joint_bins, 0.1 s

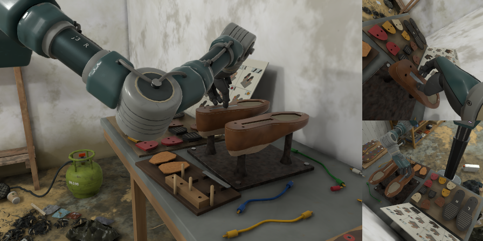R joints 42 43 -34 93 85 -73 -69, 579 -149 988, 33 7 -94, 0 100 7, 22, tips 15 29 124, 23 66 125, 6 65 125, -10 40 61, -22 40 54. Torso joints 766. Base. Camera 51 -860 1226, 46 83 -32, 87 -49 0

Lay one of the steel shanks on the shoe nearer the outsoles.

128 128 128 128 128 128 128 55 128 128 128 127 126 128 128 128 128 128 128 128 128 128 129 128 128 128 128
